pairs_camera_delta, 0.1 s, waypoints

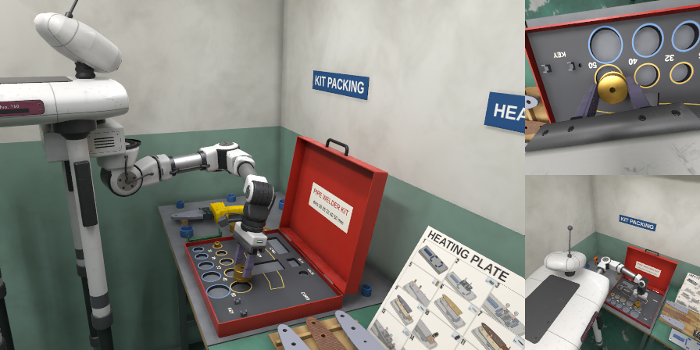R -58 265 1145, -23 96 18, -48 -27 84, 48. Base. Camera 676, 1 -95 -30

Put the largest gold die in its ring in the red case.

position x=+0 y=+11 z=-12 rotation rx=+0.4 ry=-0.1 rz=+0.1 grip=-10 | base forward=+0 left=+0 turn_left=+0.0
